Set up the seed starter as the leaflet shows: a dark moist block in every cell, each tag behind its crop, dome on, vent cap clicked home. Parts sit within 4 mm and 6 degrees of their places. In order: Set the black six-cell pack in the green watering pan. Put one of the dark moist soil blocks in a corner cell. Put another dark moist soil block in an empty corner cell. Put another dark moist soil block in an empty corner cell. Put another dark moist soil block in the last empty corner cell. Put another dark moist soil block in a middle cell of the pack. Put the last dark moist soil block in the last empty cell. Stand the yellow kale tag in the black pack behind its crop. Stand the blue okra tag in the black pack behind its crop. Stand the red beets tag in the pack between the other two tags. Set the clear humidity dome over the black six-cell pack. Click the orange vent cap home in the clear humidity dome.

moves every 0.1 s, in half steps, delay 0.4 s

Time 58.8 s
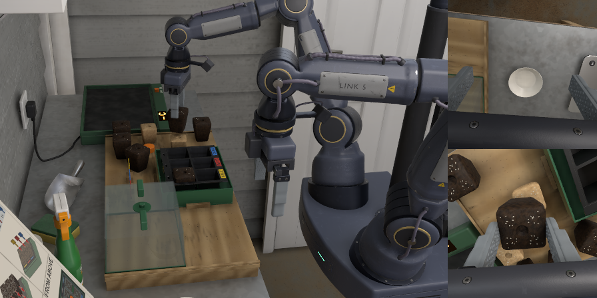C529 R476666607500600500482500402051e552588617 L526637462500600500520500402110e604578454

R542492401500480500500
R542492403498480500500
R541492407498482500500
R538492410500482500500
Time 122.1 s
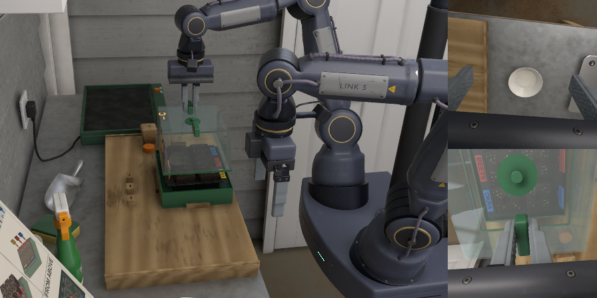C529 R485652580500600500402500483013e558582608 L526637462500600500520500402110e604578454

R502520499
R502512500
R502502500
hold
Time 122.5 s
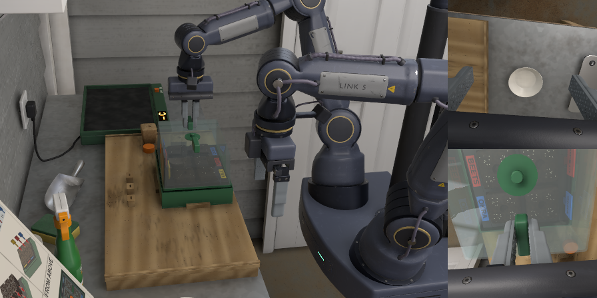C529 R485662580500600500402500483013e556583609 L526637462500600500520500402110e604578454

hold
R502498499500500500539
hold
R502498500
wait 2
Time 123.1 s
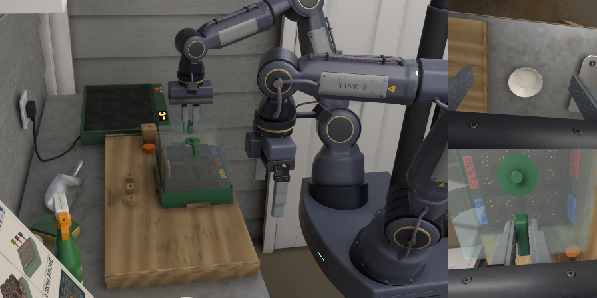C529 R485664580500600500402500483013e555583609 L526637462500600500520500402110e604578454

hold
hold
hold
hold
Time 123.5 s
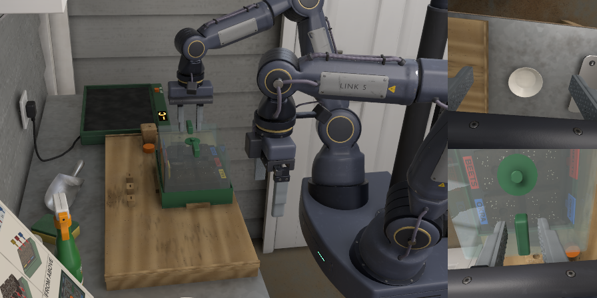C529 R485664580500600500402500483049e555583609 L526637462500600500520500402110e604578454

hold
R502480500
R500460502
R489444512500504500500
R476442525500510500500
R458480539500516500500
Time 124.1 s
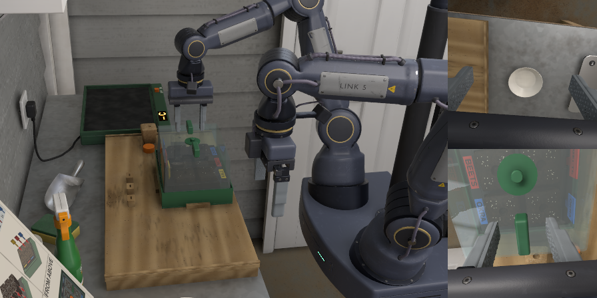C529 R485664580500600500402500483052e555583609 L526637462500600500520500402110e604578454

R444522553500520500500
R437544557500522500500
R437546557500522500500
R439546557500522500500
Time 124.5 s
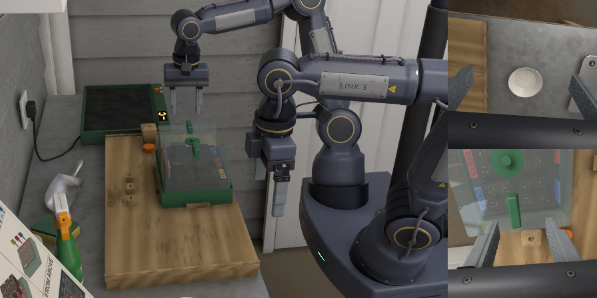C529 R481653584500600500401500488052e555583609 L526637462500600500520500402110e604578454

R441548556500522502500
R444552553501522502500
R452552546502518500500
R468548529500512500500
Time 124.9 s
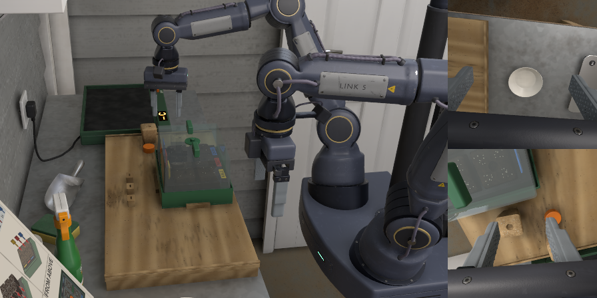C529 R467662596501600499400501504052e544589610 L526637462500600500520500402110e604578454

R484538515500506502500e481524512
R497518505
hold
hold
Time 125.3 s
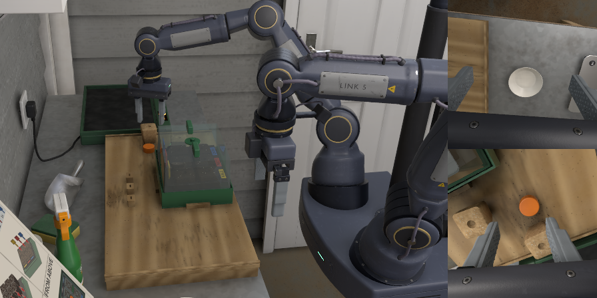C529 R455674607501600499402501519052e532597611 L526637462500600500520500402110e604578454

hold
hold
hold
hold
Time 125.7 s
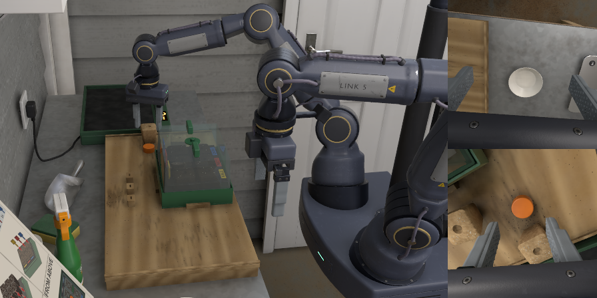C529 R454678609500600499402500521052e530600613 L526637462500600500520500402110e604578454

R502498499
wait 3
R502518499
R502540499
R502560500
R502566500
R502556500
R502540499
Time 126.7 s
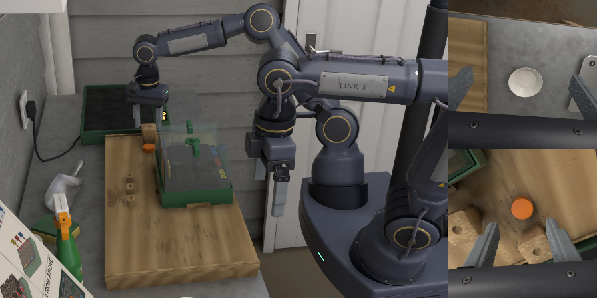C529 R454679608500600499402500521052e530601613 L526637462500600500520500402110e604578454

R502518499
hold
hold
R502498499502500500460
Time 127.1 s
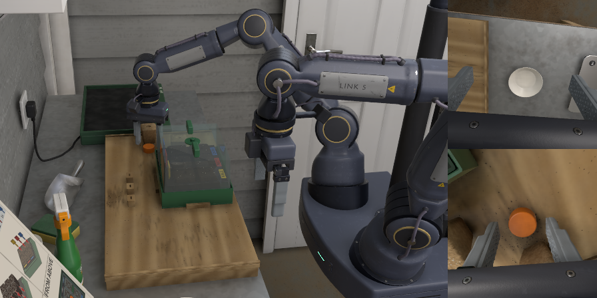C529 R454693608500600499402500521052e526604614 L526637462500600500520500402110e604578454

R502498499502500500460
R502498500500500500460
hold
hold
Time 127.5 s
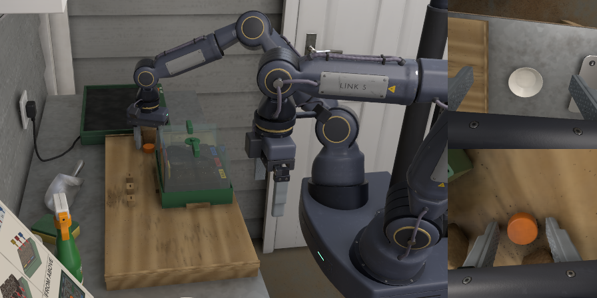C529 R454695608500600499402500521052e526605614 L526637462500600500520500402110e604578454

R502498499500500500460
hold
hold
hold
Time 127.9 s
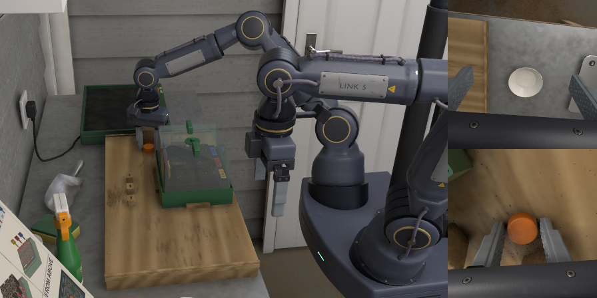C529 R454695609500600500402500521034e526605614 L526637462500600500520500402110e604578454

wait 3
R502476500
R502450500
R502420499
R505400495
R514394485500496500500e528470494
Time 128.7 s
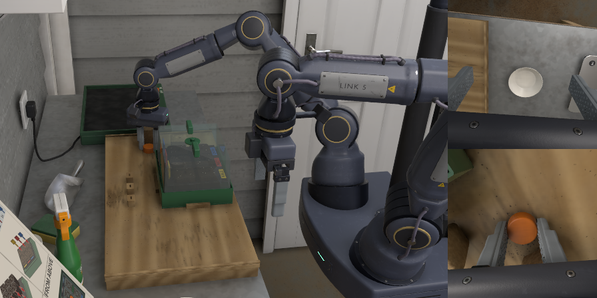C529 R454695608500600500402500521033e526605613 L526637462500600500520500402110e604578454

R528404470500492500500
R545424447500486500500
R558446428500482498500
R564460421500480498500
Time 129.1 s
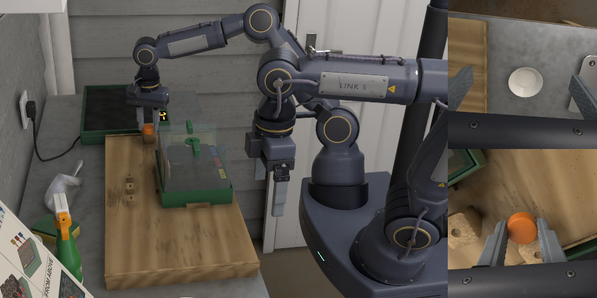C529 R455677608500600500402500520033e530600612 L526637462500600500520500402110e604578454

R567464417500478500500
R567464419500480500500
R567464419498480500500
R567468419499478498500
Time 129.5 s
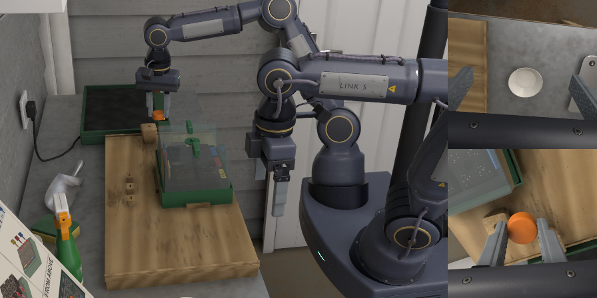C529 R465662595500600500400500509033e539591609 L526637462500600500520500402110e604577454

R566474423500480498500
R549494442500486500500
R529514466498492500500
R511514486498496500500
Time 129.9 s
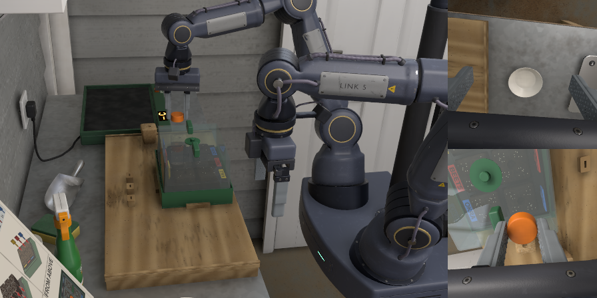C529 R479655577500600500400500493033e550584607 L526637462500600500520500402110e604577454

R505504497500498500500
hold
hold
hold
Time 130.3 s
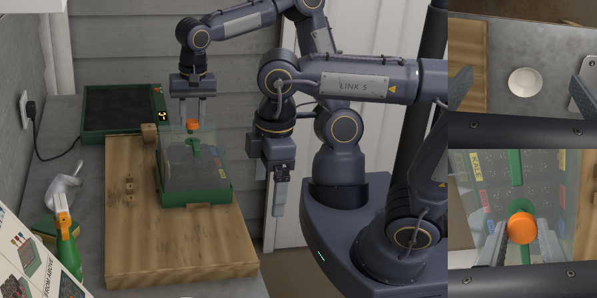C529 R488654566500600500401500483033e554582605 L526637462500600500520500402110e604577454

hold
hold
R501500502
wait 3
R502516499
R502534499
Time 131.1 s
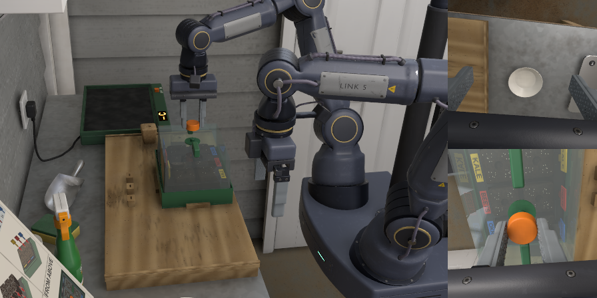C529 R488655566500600500401500483033e554582605 L526637462500600500520500402110e604577454

R502534500
R502524500e492508506
R504522501e492506506
R504520501
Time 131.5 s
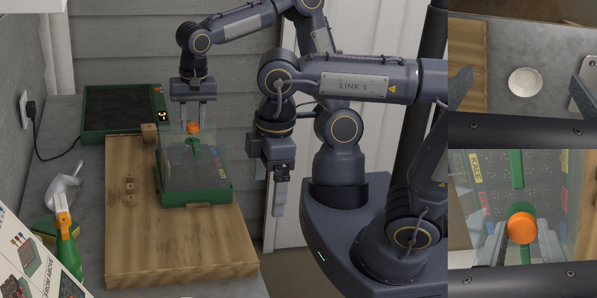C529 R488659566500600500401500483033e553582605 L526637462500600500520500402110e604577454

R502518500
R502516500
R502518500
hold
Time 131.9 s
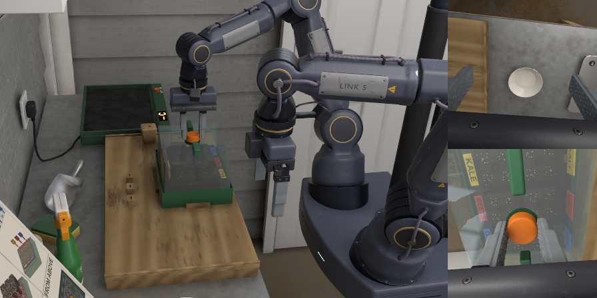C529 R488664566500600500401500483033e552583606 L526637462500600500520500402110e604578454

hold
R502516500
hold
R502510500
R502504500
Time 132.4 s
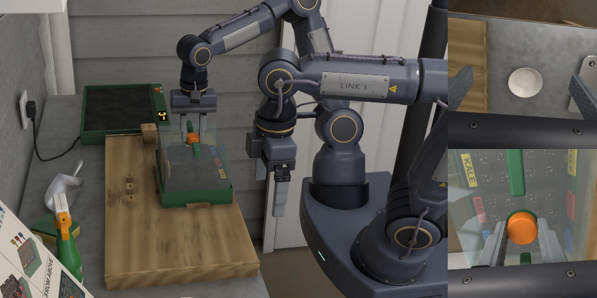C529 R488664566500600500401500483033e551583606 L527637462500600500520500402110e604577454

R502498500
R502492500
R502492500
hold
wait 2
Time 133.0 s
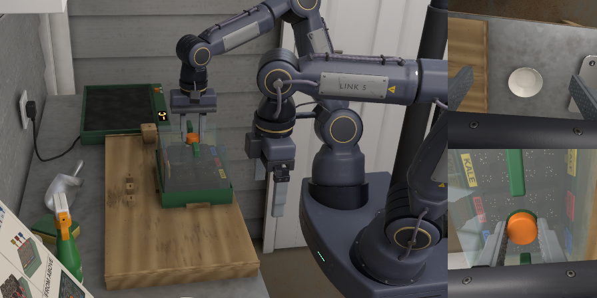C529 R488664566500600500401500483033e552583606 L526637462500600500520500402110e604578454

R502502500
R502504500
hold
R502500500
hold
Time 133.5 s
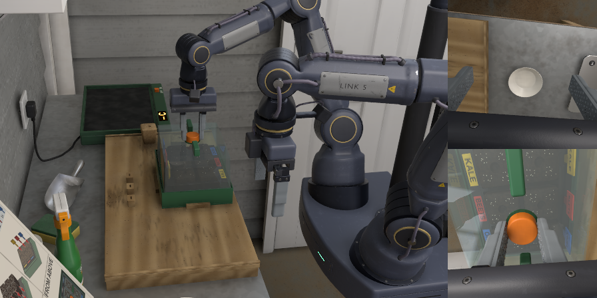C529 R488663566500600500401500483033e552583606 L526637462500600500520500402110e604578454

hold
R502500500500500500523
hold
hold
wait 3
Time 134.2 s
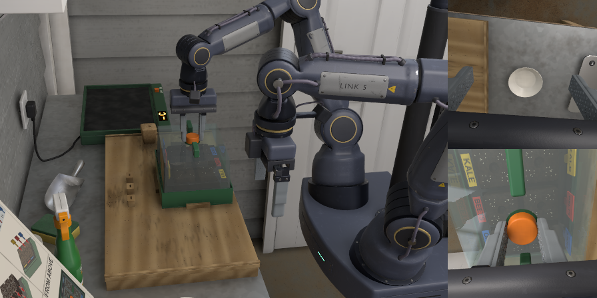C529 R488664566500600500401500483033e552583606 L526637462500600500520500402110e604578454

hold
hold
R502482500
R502464500
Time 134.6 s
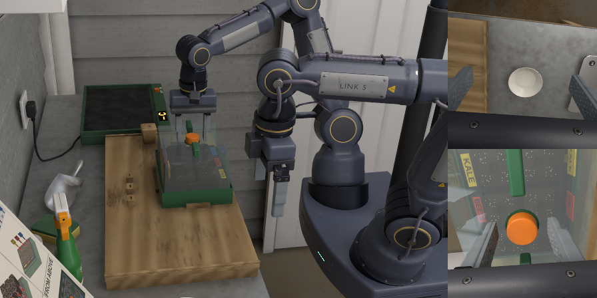C529 R488664566500600500401500483056e552583606 L526637462500600500520500402110e604578454

R504444499
R504428499
R502420500
R502422500
R502440500
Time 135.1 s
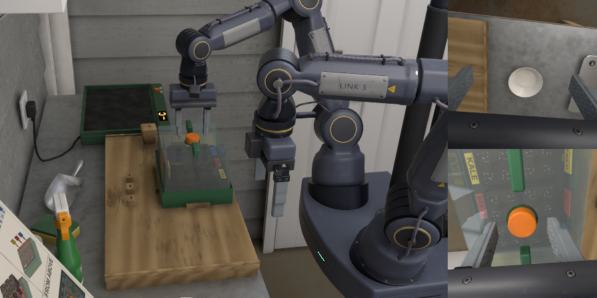C529 R488659566500600500401500483056e553583606 L526637462500600500520500402110e604578454

R502460500
R502480500
hold
hold
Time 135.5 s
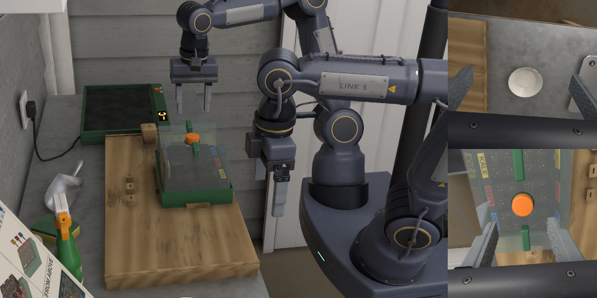C529 R488643566500600500402500483056e556582605 L526637462500600500520500402110e604578454

hold
hold
hold
hold
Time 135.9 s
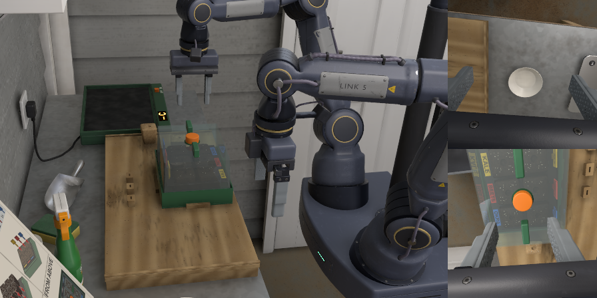C529 R488639566500600500402500483056e556581605 L526637462500600500520500402110e604578454

hold
hold
hold
hold
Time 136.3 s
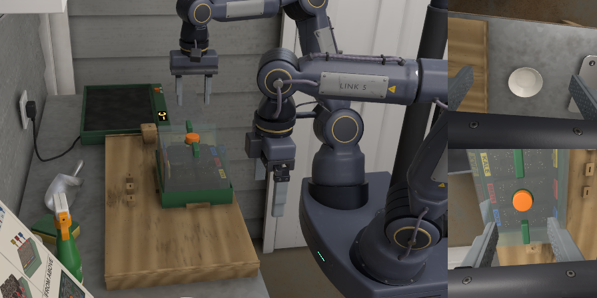C529 R488639566500600500402500483056e556581605 L526637462500600500520500402110e604578454

hold
hold
hold
hold
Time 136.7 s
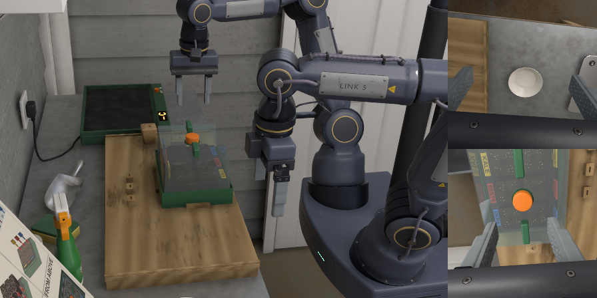C529 R488639566500600500402500483056e556581605 L526637462500600500520500402110e604578454

done
